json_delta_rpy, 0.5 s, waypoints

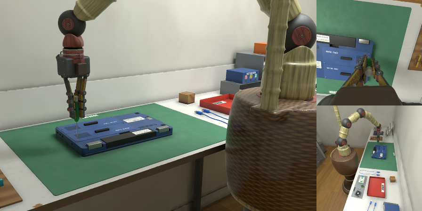R 466 518 133, 0 0 -100, -14 99 0, 13. Base. Camera -497 965 448, 74 -61 -27, -63 -78 2

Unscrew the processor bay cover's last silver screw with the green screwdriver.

{"arm": {"position": {"x": 0.4, "y": -0.6, "z": 1.6}, "rotation": {"roll": -0.3, "pitch": 0.0, "yaw": 19.5}, "grip": 0.00}, "base": {"forward": 0.5, "left": 0.3, "turn_left": 0.0}}
